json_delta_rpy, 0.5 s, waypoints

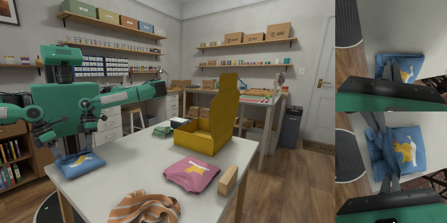R 398 -120 44, 23 26 -94, 96 10 26, 6. L 379 4 43, 29 -15 -94, 96 9 28, 5. Base. Camera 1152 -174 401, -72 64 -25, 66 75 0

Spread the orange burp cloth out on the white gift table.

{"right": {"position": {"x": 0.8, "y": -0.7, "z": -0.2}, "rotation": {"roll": -0.3, "pitch": -0.4, "yaw": 0.0}, "grip": 0.28}, "left": {"position": {"x": -0.2, "y": 2.1, "z": -0.4}, "rotation": {"roll": 0.0, "pitch": 0.1, "yaw": 0.0}, "grip": 0.27}, "base": {"forward": 0.0, "left": -0.2, "turn_left": 0.0}}
